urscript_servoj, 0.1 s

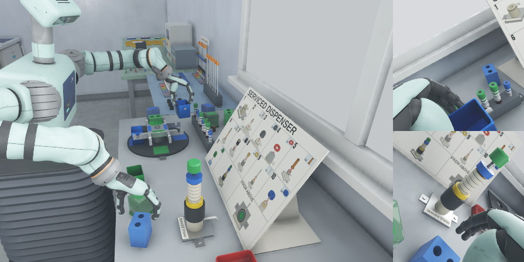R joints 99 138 -109 131 -123 47 -150, 340 -500 89, 0 1 -100, 96 -29 0, 67, tips 13 0 105, 18 79 105, 3 79 105. L joints 88 43 -59 112 84 -101 128, 521 -4 160, 4 -34 -94, -100 -9 -1, 41, tips 12 -11 104, 18 -64 105, 3 -64 105. Torso joints 202. Base. Camera 384 -1005 544, 17 88 -45, 98 -19 -1
servoj([1.7302, 2.4074, -1.9038, 2.2911, -2.1444, 0.8205, -2.6236]) # right
rq_move(44) # right
set_thumb([0.013, 0.000, 0.105]) # right
set_index([0.018, 0.079, 0.105]) # right
set_middle([0.003, 0.079, 0.105]) # right
servoj([1.5369, 0.7545, -1.0240, 1.9634, 1.4609, -1.7697, 2.2422]) # left
rq_move(126) # left
set_thumb([0.012, -0.011, 0.104]) # left
set_index([0.018, -0.064, 0.105]) # left
set_middle([0.003, -0.064, 0.105]) # left
set_torso([0.202])
set_base([0.000, 0.000, 0.0000])

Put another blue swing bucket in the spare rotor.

servoj([1.7305, 2.4046, -1.9043, 2.2896, -2.1461, 0.8212, -2.6217]) # right
set_index([0.018, 0.080, 0.106]) # right
servoj([1.4737, 0.7681, -1.0467, 2.0601, 1.4116, -1.7502, 2.2649]) # left
rq_move(173) # left
set_thumb([0.014, -0.031, 0.101]) # left
set_index([0.017, -0.051, 0.102]) # left
set_middle([0.003, -0.058, 0.104]) # left
